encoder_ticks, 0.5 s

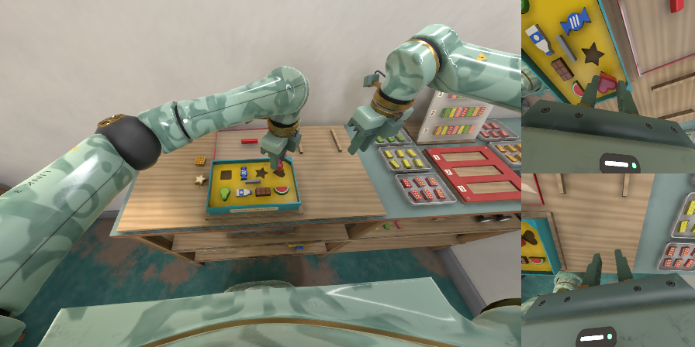R joints 103 61 -92 115 -123 109 4, 452 -285 147, 0 1 -100, 26 -97 -1, 25. L joints 85 -2 -79 80 115 -122 -6, 462 -77 97, 1 0 -100, 80 -60 1, 32. Torso joints 285. Base. Camera 158 -6 488, 56 -4 -83, -7 -100 0
3216,2741,1007,3351,646,3292,2089,25,3015,2023,1149,2960,3357,663,1984,32,285,0,0,2048

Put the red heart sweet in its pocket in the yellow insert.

3218,2751,1001,3346,641,3295,2077,25,2974,2004,1159,2946,3314,658,1936,27,285,0,0,2048
